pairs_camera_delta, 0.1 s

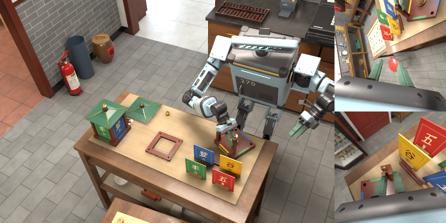R 365 170 1823, 41 90 15, -84 44 -32, 19. L 607 111 1570, -58 73 35, 71 25 66, 40. Base. Camera 1609, -9 -69 -72

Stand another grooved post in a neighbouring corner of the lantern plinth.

R: position x=+1 y=+7 z=+8 rotation rx=+0.3 ry=+0.0 rz=+0.7 grip=-19 | L: position x=+0 y=+0 z=+0
